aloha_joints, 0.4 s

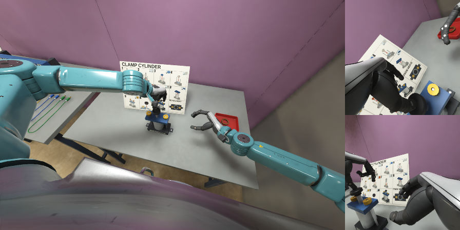R joints 44 43 -83 105 -35 -14 148, 426 -8 154, 2 87 -50, 98 9 20, 46, tips 15 17 125, 21 77 125, 4 77 125. L joints 82 52 -97 119 43 -59 63, 460 174 193, 0 0 -100, -95 30 0, 36, tips 14 -11 124, 15 -82 125, 7 -43 74. Torso joints 438. Base. Head 14 54. Camera 101 18 635, 57 14 -81, 25 -97 0
[1.426, 0.914, -1.698, 2.074, 0.755, -1.023, 1.099, 0.38, 0.014, -0.011, 0.124, 0.015, -0.082, 0.125, 0.007, -0.043, 0.074, 0.765, 0.750, -1.442, 1.841, -0.604, -0.248, 2.589, 0.48, 0.015, 0.017, 0.125, 0.021, 0.077, 0.125, 0.004, 0.077, 0.125, 0.438, 0.000, 0.000, 0.000, 0.249, 0.948]

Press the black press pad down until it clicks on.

[1.403, 0.911, -1.706, 2.060, 0.729, -1.007, 1.106, 0.35, 0.015, -0.013, 0.124, 0.015, -0.082, 0.125, 0.007, -0.043, 0.075, 0.769, 0.748, -1.444, 1.838, -0.601, -0.248, 2.589, 0.48, 0.015, 0.016, 0.125, 0.021, 0.077, 0.125, 0.004, 0.077, 0.125, 0.437, 0.000, 0.000, 0.000, 0.249, 0.948]
